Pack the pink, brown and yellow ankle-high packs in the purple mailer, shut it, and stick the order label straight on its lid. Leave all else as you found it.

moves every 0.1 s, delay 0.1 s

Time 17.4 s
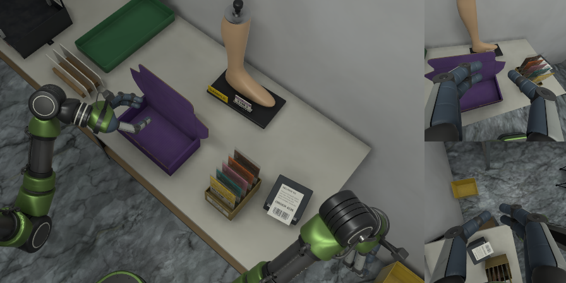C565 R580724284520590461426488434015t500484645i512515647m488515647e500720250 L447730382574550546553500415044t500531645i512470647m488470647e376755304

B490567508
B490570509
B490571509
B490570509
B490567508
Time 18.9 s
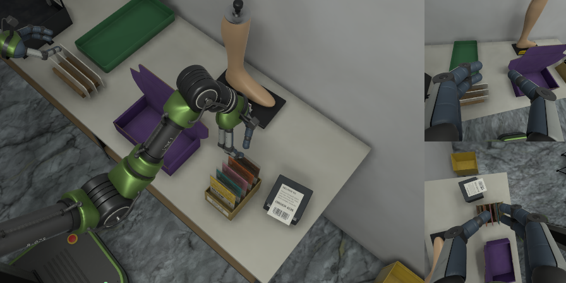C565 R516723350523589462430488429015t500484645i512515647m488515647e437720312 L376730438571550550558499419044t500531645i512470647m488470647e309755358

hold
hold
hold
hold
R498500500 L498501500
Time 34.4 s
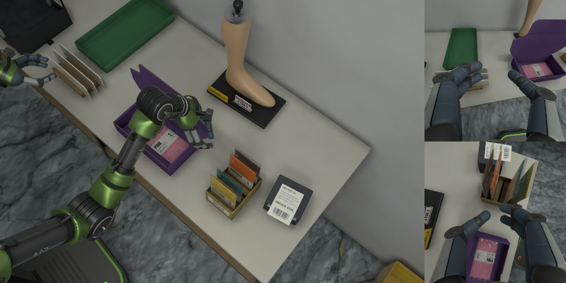C565 R498758372544585471462488408016t500483646i512516647m488516647e420752314 L367751429570550551559500419044t500531645i512470647m488470647e306775347

R561486479504527506500
R546495484502520505500
R532504489501514503500
R517509494
R507510496500503500500
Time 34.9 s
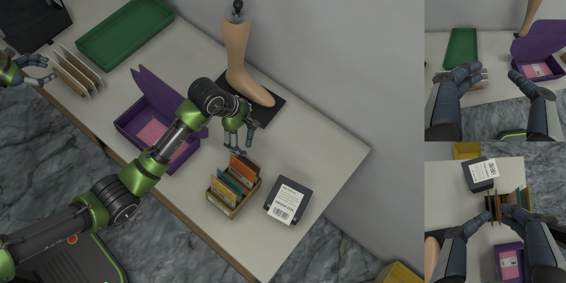C565 R521753365524590462432487427016t500483646i512516647m488516647e438734318 L368751429570550551559500419044t500531645i512470647m488470647e306775347

R501507498
hold
hold
hold
R500503500
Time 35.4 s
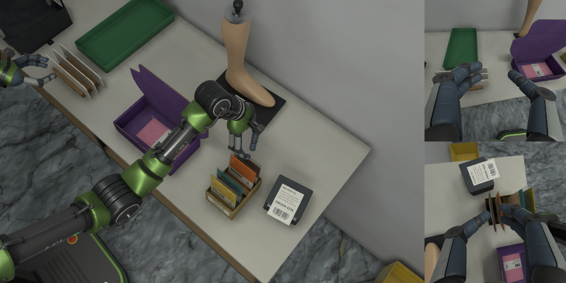C565 R523756364523590462430487429016t500483646i512516647m488516647e439734317 L367751429570550551559500419044t500531645i512470647m488470647e306775347

R501506501
R502512501501499500500
R502516501
R501519501
R500519500
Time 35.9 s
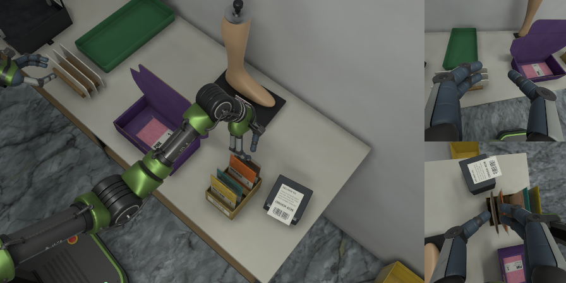C565 R524760365523590463431488429016t500483646i512516647m488516647e438734317 L367751429570550551559500419044t500531645i512470647m488470647e306775347

R500515499
R500511499
hold
hold
R499500499
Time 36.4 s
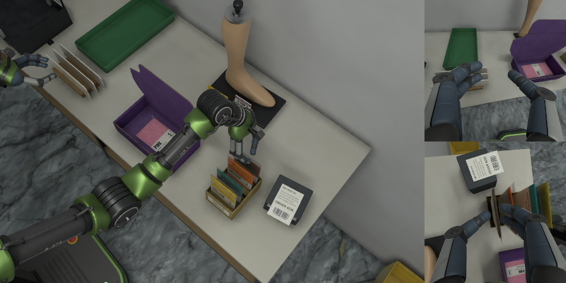C565 R525766365523590463431488429016t500483646i512516647m488516647e438736316 L367751429570550551559500419044t500531645i512470647m488470647e306775347

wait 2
Rt500506500i500494500m500495500
hold
Rt500506500i500494500m500495500
Rt500506500i500494500m500495500
Rt500506500i500494500m500495500
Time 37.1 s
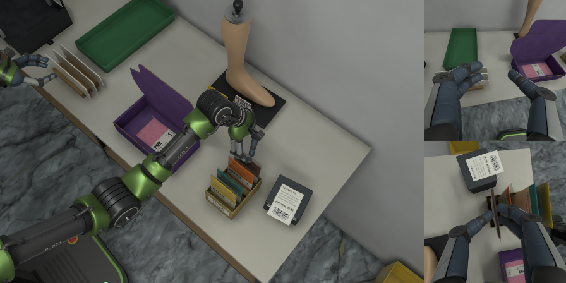C565 R525766365523590463431488429004t500489646i512510647m488511647e438736316 L367751429570550551559500419044t500531645i512470647m488470647e306775347

Ri500495500m500495500
Rt500502499i500498499m500499500
Rt500505497i500496497m500497498
Rt500508495i500493496m500495497
Rt500509496m500494497
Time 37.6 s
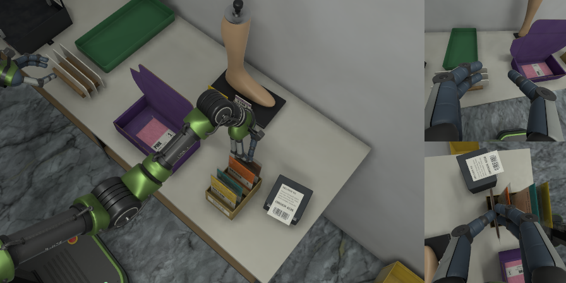C565 R525766365523590463431488429000t500493645i512507647m488508647e438736316 L367751429570550551559500419044t500531645i512470647m488470647e306775347

R499495499i500493497
R499487499
R499474499
R499461499
R499452499
R499448499
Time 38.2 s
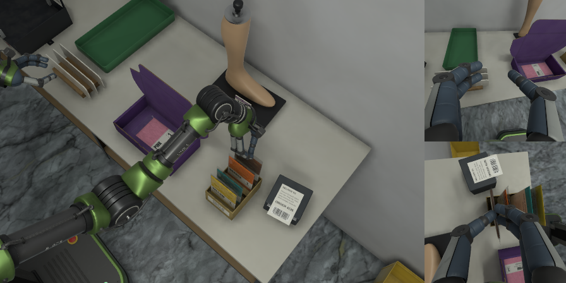C565 R525760365523590463431488429000t500494645i512507647m488508646e439734317 L368751429570550551559500419044t500531645i512470647m488470647e306775347

R499453499
R499463499
R499476499
R499487499
hold
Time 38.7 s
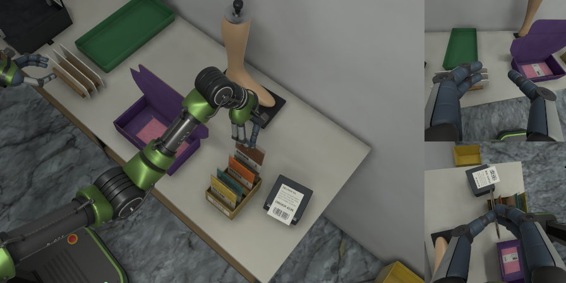C565 R524742365523590463431488429000t500494645i512507647m488508646e442727320 L367751429570550551559500419044t500531645i512470647m488470647e306775347

hold
hold
R494500503499498500500
R487500509499496500500
R475500520500492500500
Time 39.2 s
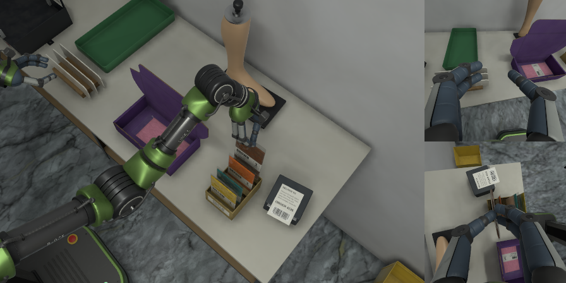C565 R524741365523590463431488428000t500494645i512507647m488508646e442727320 L368751429570550551559500419044t500531645i512470647m488470647e306775347

R464499528500488500500
R452498536500482500500
R442499539500478500500
R435499536499474500500
R430499530499471501500
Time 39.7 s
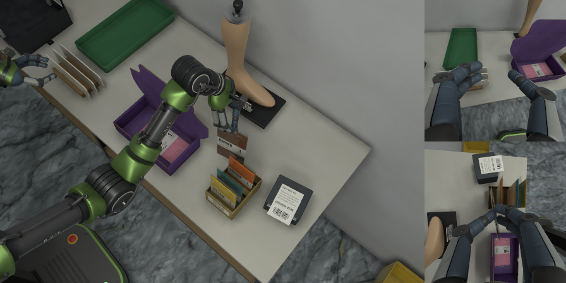C565 R509741377530590467446488417000t500494645i512507647m488508646e433732324 L367751429570550551559500419044t500531645i512470647m488470647e306775347

R426498523498468501500
R425498518498466501500
R427501515497465500500
R431505515496464500500
R440512517493464499500
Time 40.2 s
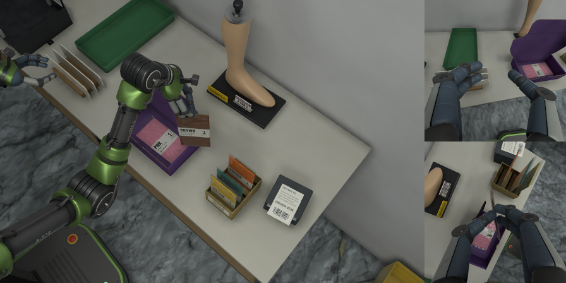C565 R476741388543589484494485401000t500494645i512507647m488508646e416746324 L367751429570550551559500419044t500531645i512470647m488470647e306775347

R448517519491463497500
R457523520488463496500
R462527521487463494500
R466531521486465493500
R468533521486468492500
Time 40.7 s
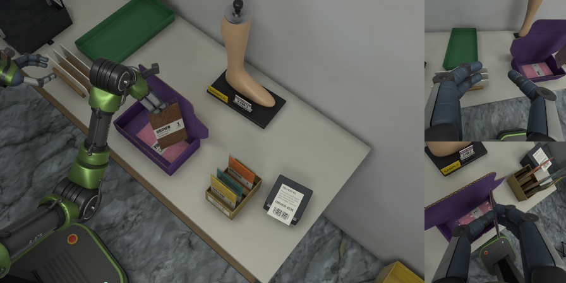C565 R458748396553585495539471413000t500494645i512507647m488508646e407750323 L367751429570550551559500419044t500531645i512470647m488470647e306775347

R470536521485474490500
R472540520484481488500
R475544519483489485500
R477546517484494484500
R479546516486496487500
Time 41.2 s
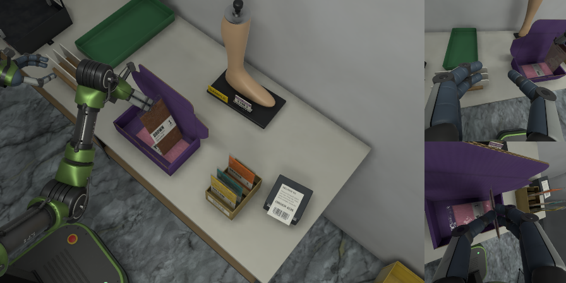C565 R446764405566575498559446440000t500494645i512507647m488508646e398753323 L367751429570550551559500419044t500531645i512470647m488470647e306775347

R480543515488495492500
R482539513491494499500
R484536512494492505500t500507497m500493497
R487533510496492509500
R488530509497492510500
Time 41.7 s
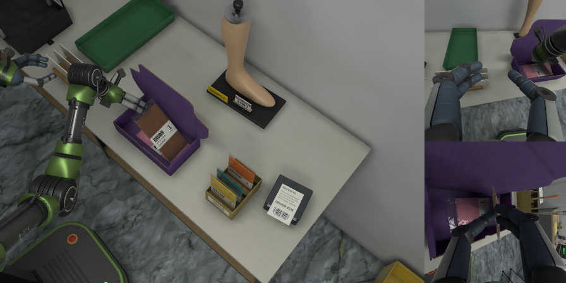C565 R438782412574567491557431455000t500493645i512507647m488508646e392752326 L367751429570550551559500419044t500531645i512470647m488470647e306775347

R490528508496493510500
R491526507496494508500
R493523506496496507500t500510495i500495498m500494497
R494520504497497505500
R496515503498498504500
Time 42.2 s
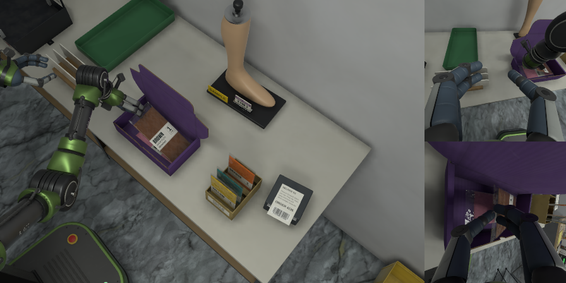C565 R433794416566575493569436466000t500491646i512506646m488508646e393749329 L367751429570550551559500419044t500531645i512470647m488470647e306775347

R497510501499498503500i500496499m500493498
hold
R499502499
hold
hold
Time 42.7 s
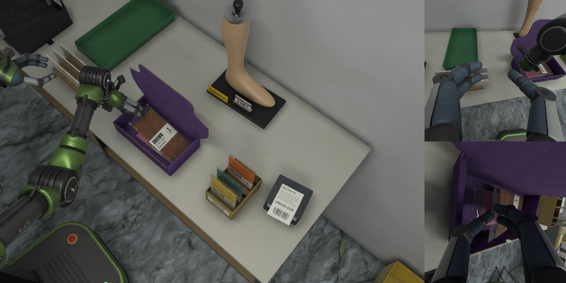C565 R432799417564577492572437469000t500490646i512506647m488509646e393747331 L367751429570550551559500419044t500531645i512470647m488470647e306775347

hold
Rt500506497i500498499m500496499
R500499499t500501500i500499500m500499500
R499498500t500499500i500502500m500502500
R498496500t500498500i500503500m500503500
R495493503t500497499i500505500m500505500
R493489505t500493499i500508500m500508500
R492482506501501500500t500495499m500505500
R494475503502503500500t500498499m500501500
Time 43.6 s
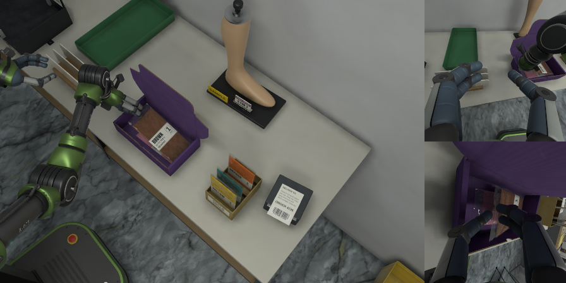C565 R430797418563577493572438469010t500485646i512511647m488514646e393746331 L367751429570550551559500419044t500531645i512470647m488470647e306775347

R503468494505507499500m500499501
R515465483508513498500
R531465468511520497500
R543467457514526497500
R551470449515531497500
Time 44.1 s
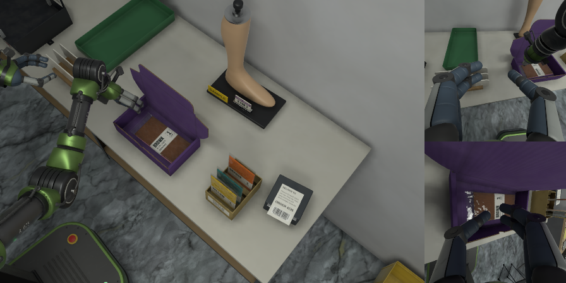C565 R433785415563577491566440455015t500483645i512516647m488515647e393749329 L367751429570550551559500419044t500531645i512470647m488470647e306775347

R554472446515534497500
R555473445514535497500
R555473445514535497500
R555473445513536498500
R555473445513536498500
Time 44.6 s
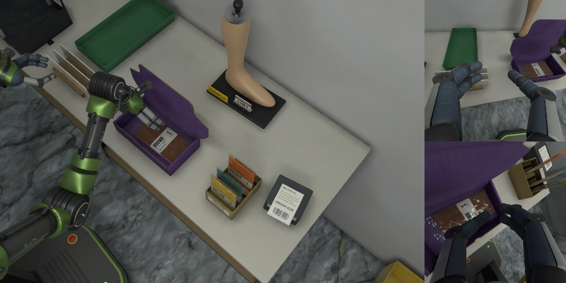C565 R456773394559578478534452419015t500483645i512516647m488515647e401757317 L367751429570550551559500419044t500531645i512470647m488470647e306775347

R556473444513536498500
R556473444513536498500
R556472444512537499500
R555473445512537499500
R555473445512537499500
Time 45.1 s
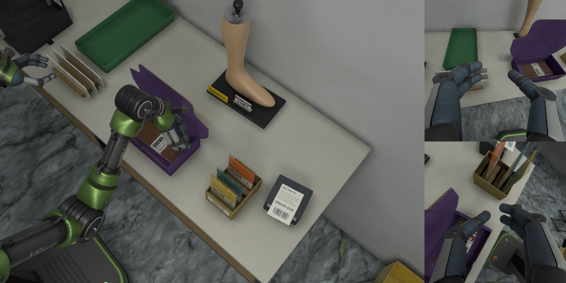C565 R479762371545583466486470406015t500483645i512516647m488515647e412757312 L367751429570550551559500419044t500531645i512470647m488470647e306775347

R554474446512536499500
R549479449511533499500
R542487456509528499500
R531497467506521499500
R521504478504514499500
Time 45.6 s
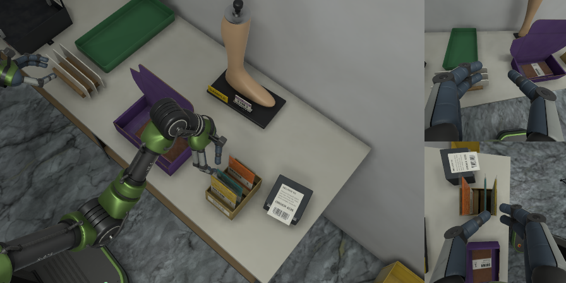C565 R501753349527589462441484421015t500483645i512516647m488515647e425752308 L368751429570550551559500419044t500531645i512470647m488470647e306775347

R511509488
R504510494
R500507498
hold
hold
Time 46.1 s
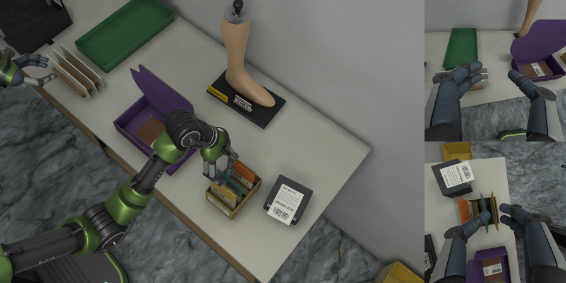C565 R506756344523590462431487428015t500483645i512516647m488515647e428752305 L367751429570550551559500419044t500531645i512470647m488470647e306775347

hold
R499503498
R498506497
R497512496500501500500
R497516497
R498520497
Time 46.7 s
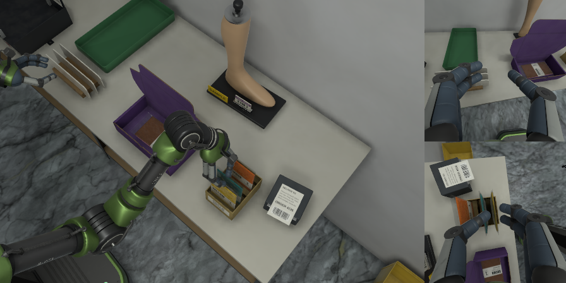C565 R506758343523590462431488428015t500483645i512516647m488515647e427753304 L368751429570550551559500419044t500531645i512470647m488470647e306775347

R499520498
R500516499
R499512499
hold
hold
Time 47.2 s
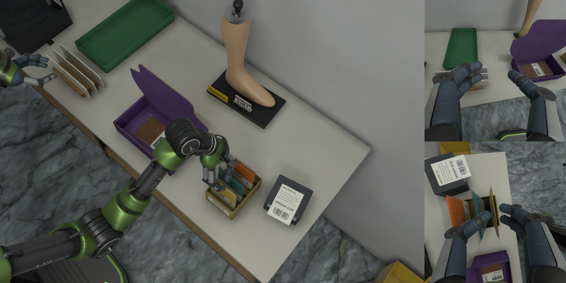C565 R506765343523590462431488429014t500484645i512516647m488515647e424756302 L367751428570550551559500419044t500531645i512470647m488470647e306775347

hold
Rt500497501
R500501500
hold
Rt500497501
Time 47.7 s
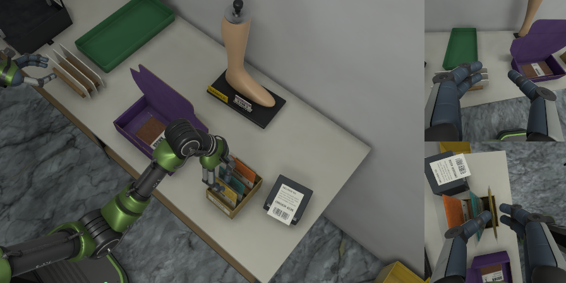C565 R506766343523590462431488429014t500484645i512516647m488515647e424756302 L368751429570550551559500419044t500531645i512470647m488470647e306775347

Rt500500501i500497500m500497500
Rt500504501i500495500m500494500
Rt500505500i500495500
Rt500506500i500495500m500494500
Rt500506500i500494500m500494500
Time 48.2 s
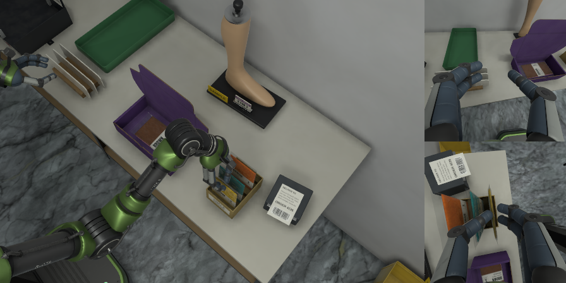C565 R506766343523590462431487429006t500488646i512511647m488510647e424756302 L368751429570550551559500419044t500531645i512470647m488470647e306775347

Rt500506500i500494500m500495500
Rt500502499i500498499m500498499
Rt500504497i500498498m500496497
Rt500507496i500495497m500494497
Rt500509496i500494497m500493497
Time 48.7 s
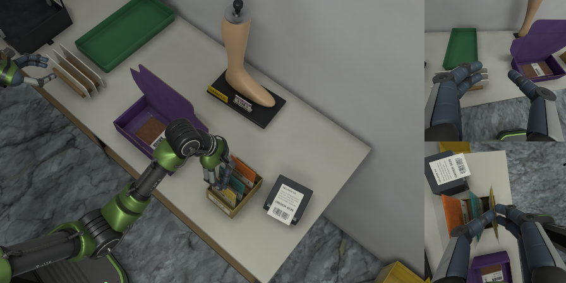C565 R506766343523590462431487429000t500492645i512507646m488506646e424756302 L367751429570550551559500419044t500531645i512470647m488470647e306775347

R499498499t500508497
R499492499i500495498
R499484499
R500471499
R500459499
R499451499
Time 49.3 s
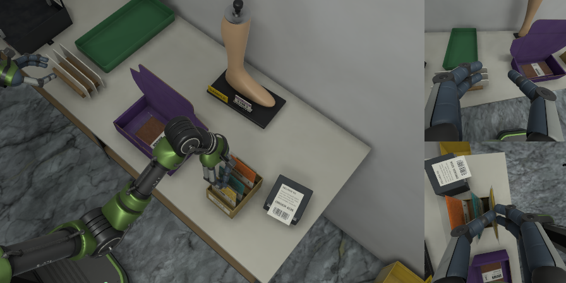C565 R506762343523590462431488429000t500493645i512507646m488506646e425755303 L368751429570550551559500419044t500531645i512470647m488470647e306775347

R499448499
R499456499
R499466499
R499480499
hold
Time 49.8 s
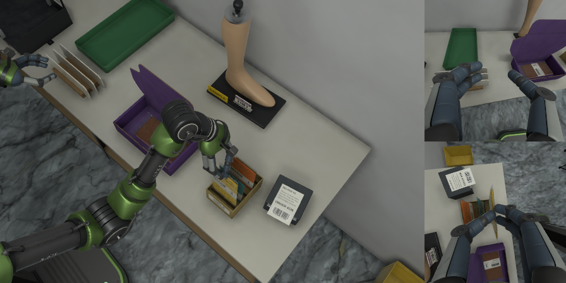C565 R506744343523590462431488429000t500493645i512507646m488506646e431748308 L367751429570550551559500419044t500531645i512470647m488470647e306775347

hold
hold
R494499504500498500500
R487499510500496500500
R475499520500491500500
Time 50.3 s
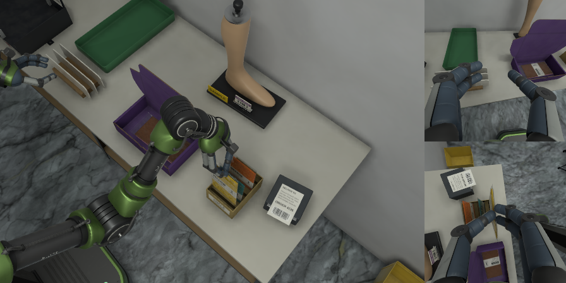C565 R505741343523590462431487429000t500493645i512507646m488506646e432747309 L368751429570550551559500419044t500531645i512470647m488470647e306775347

R465499528500488500500
R454499539500482500500
R448500547500478500500
R447499554500474500500
R449499557499470500500
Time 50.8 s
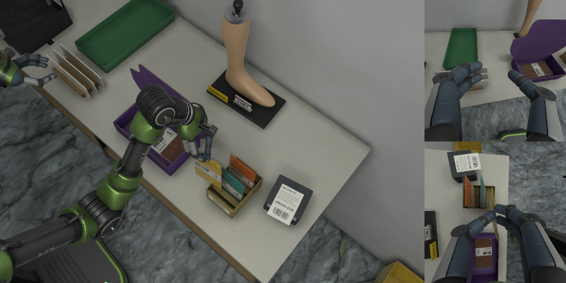C565 R491741356530590467446487417000t500493645i512507646m488506646e424749313 L367751429570550551559500419044t500531645i512470647m488470647e306775347

R453499559498466501500
R455499560498463501500
R458502557497462500500
R460507552495462499500
R462514543492462497500
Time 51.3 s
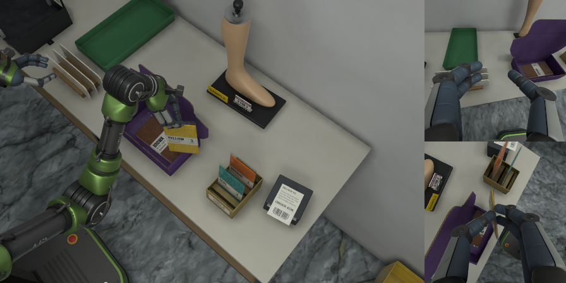C565 R470742384543589484497484401000t500493645i512507646m488506646e413749322 L367751429570550551559500419044t500531645i512470647m488470647e306775347

R464520536490462496500
R465525529489462495500
R466528525488463494500
R468531522486467493500
R469534521485471491500
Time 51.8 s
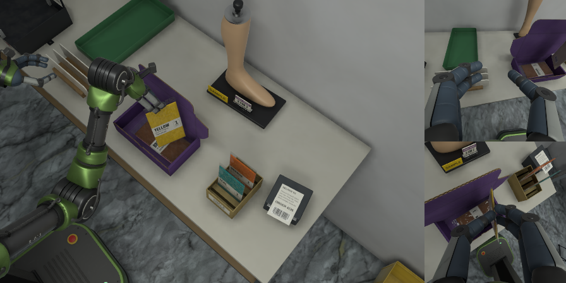C565 R456750397554584496542469415000t500493645i512507646m488506646e406751323 L367751429570550551559500419044t500531645i512470647m488470647e306775347

R471538520484478489500
R473541520483484486500
R476544519483491485500
R478545518484495485500
R479543516487496490500
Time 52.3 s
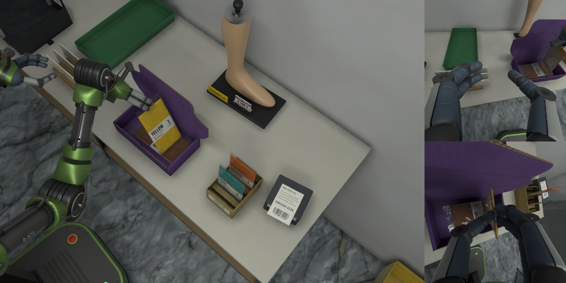C565 R444766407568573496558443442000t500493645i512507646m488506646e397753324 L367751429570550551559500419044t500531645i512470647m488470647e306775347

R481540515490494495500
R483536513493493502500
R486534511495492507500
R488531509496492510500
R489529508496493510500t500507497i500496499m500494498
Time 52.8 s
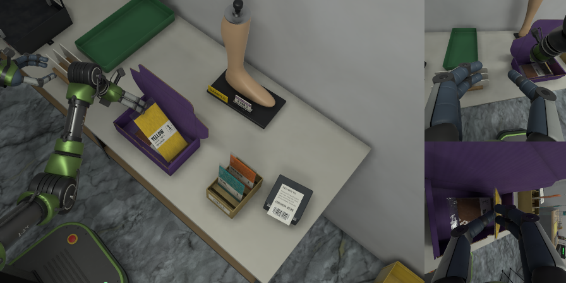C565 R437782413573567491558431456000t500492645i512507646m488506646e392751327 L367751429570550551559500419044t500531645i512470647m488470647e306775347

R491527507496494508500t500508496
R492525507496495506500m500493497
R493523505496496504500t500510495
R494519505497497504500i500498499
R495515503497498503500
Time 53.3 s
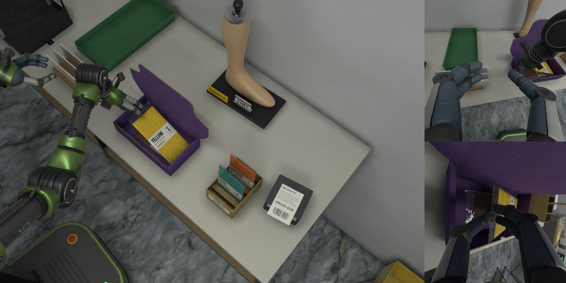C565 R433794417567574491568435466000t500489646i512505646m488507646e393747330 L367751429570550551559500419044t500531645i512470647m488470647e306775347

R497510502
hold
R499502499
Ri500499500
hold
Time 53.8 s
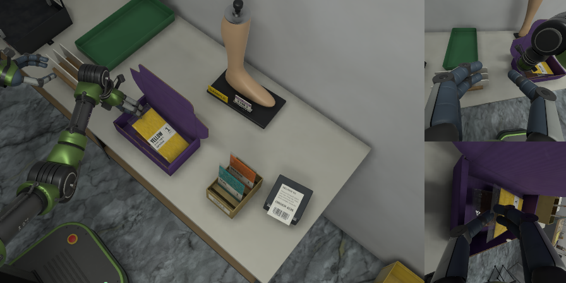C565 R431799418565575490570435470001t500489646i512505646m488508646e393745333 L367751429570550551559500419044t500531645i512470647m488470647e306775347

hold
Rt500506498i500499500m500496499 L505503502500501500500
R500499499t500499500i500499500m500499500 L511507507499502500500
R499498500t500498500i500501500m500502500 L521514515497504501500
R499497500t500498500i500503500m500503500 L530519523495506501500
R496494503t500497499i500505500m500505500 L538525530494507501500
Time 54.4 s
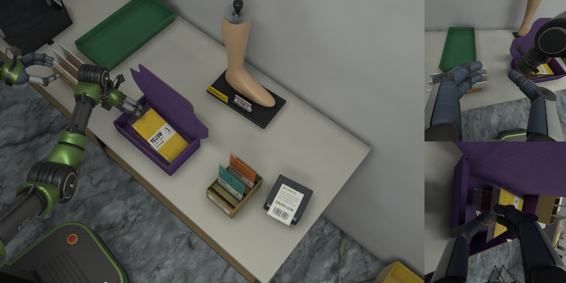C565 R431799418565575490570436469004t500486647i512506646m488509646e393745333 L372754432571551548557498418044t500531645i512470647m488470647e307775349

R494491504t500495499i500508500m500507500 L542527534494508501500
R491484506t500497499m500505500 L540525530497506500500
R491478506501499501500i500505500 L536520522501505499500
R496473502505498502500 L534516507504504499500
R504472495509496504500 L536514494506505498500
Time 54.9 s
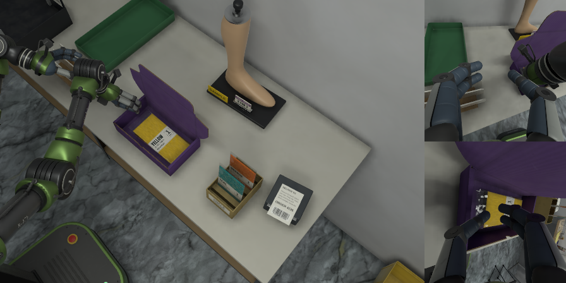C565 R428793421565576491571436469015t500483646i512514646m488516646e392744334 L388764445575554538549494413044t500531645i512470647m488470647e312773364

R518475482514494507500 L544516482506508498500
R531478472518491510500 L551519475504511499500
R542483461522487512500 L552519475503511500500
R550485454525485513500 L546516479502509500500
R555486449526483513500 L534511487501507500500
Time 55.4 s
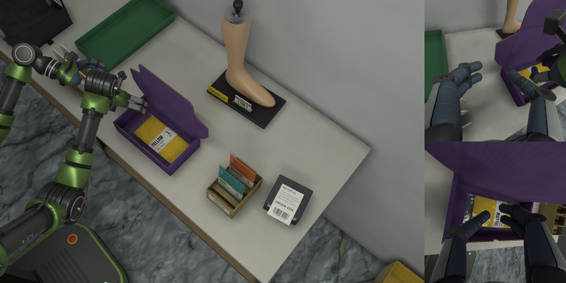C565 R438784413554583517582454466016t500483646i512515646m488516646e397755321 L407772438580550532537499407044t500531645i512470647m488470647e316773365

R557486446527483512500 L522506494
R558486445527484511500 L512502499
R558487445528486510500 L506501501
R558487446529488509500
R557488448529490508500
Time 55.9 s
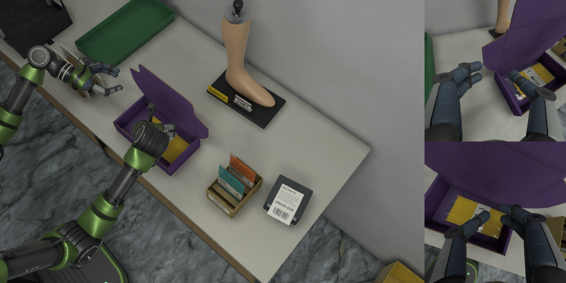C565 R462779392531575559595482474016t500483646i512515646m488516646e407766297 L416774436582550528533500406044t500531645i512470647m488470647e319772367

R551490455527492507500
R544491465523494506500
R532493478517496504500
R522495489511498502500
R512498497
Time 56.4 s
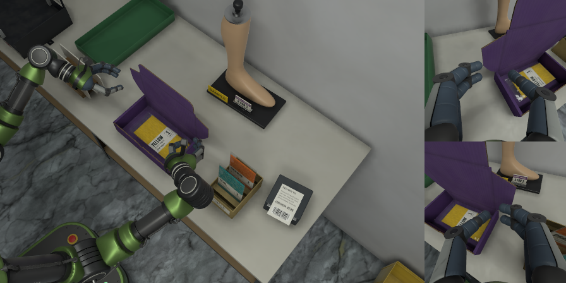C565 R481774377517552583598499481016t500483646i512515646m488516646e416766285 L416774436582550528533500406044t500531645i512470647m488470647e320772367

R505499501
R502499501
hold
hold
hold
R502499503t500492499i500509500m500508500 L503499502500501500500
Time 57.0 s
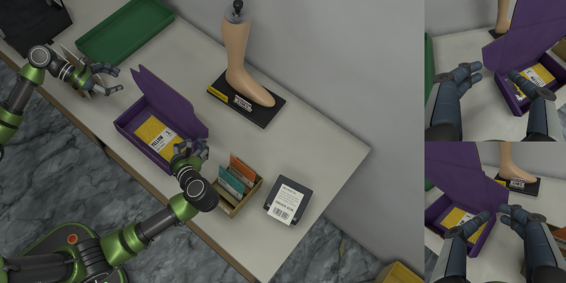C565 R484774377517550585598500481016t500483646i512515646m488516646e418765285 L416774436582550528533500406044t500531645i512470647m488470647e320772367

R505499508500499500500t500486499i500516500m500515500 L507499506
R512500515500498500500t500487500 L513499513500502500500
R516500522500497500500 L519500519500502500500
R519500527500497500500 L523500522500503500500
R517499528500497500500t500499500 L526500520501503500500
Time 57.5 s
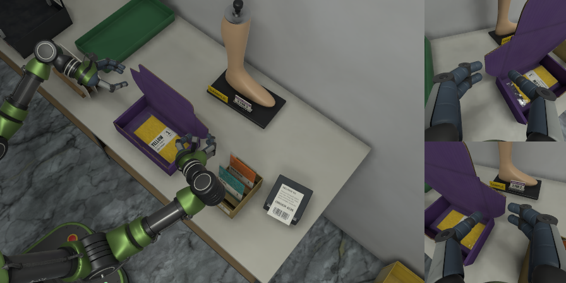C565 R488774383515550585599500483044t500469646i512530646m488530646e422763288 L421774441582550526531500405044t500531645i512470647m488470647e323770372

R509499527500497500500 L525499512
R499498524 L524499502
R488499521500500500500 L522498491500499500500
R483499517500504500500 L519498486500497500500
R484499512500509500500 L514499485500492500500
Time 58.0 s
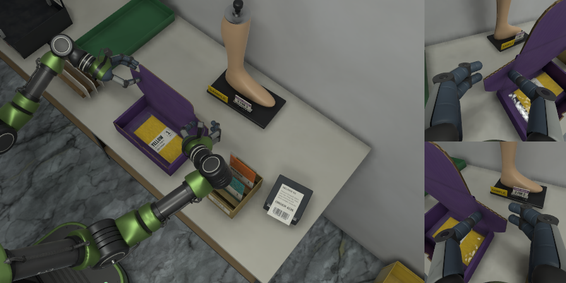C565 R488774394513550585599500485045t500468646i512531646m488531646e427757296 L432774443583550526530500404044t500531645i512470647m488470647e330766378

R487500507500514500500 L508500488500486500500
R490500502500520500500 L503500491500480500500
R492500498501523500500 L499499492500476500500
R493499496501526500500 L497499492500474499500
R493499495501526500500m500498500 L496499492500474499500m500502500
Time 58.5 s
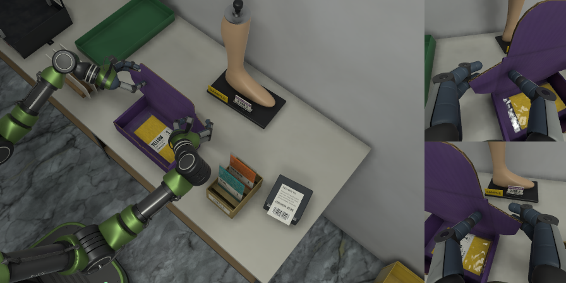C565 R485775396532551580593500463047t500468645i512531646m488532647e418763293 L434775440574551544551500414045t500531645i512470647m488468647e328769370

R493499496500526500500m500497500 L496499493500474499500t500501501
R493499496500525500500t500503500i500499500m500498500 L497499493501475500500m500503500
R492498498501522499500t500507499i500496500m500496499 L499499492501478500500
R490498500501519499500t500508499i500495500m500495499 L501499491501482500500t500498500m500503499
R489499503500514499500 L504499489500486499500
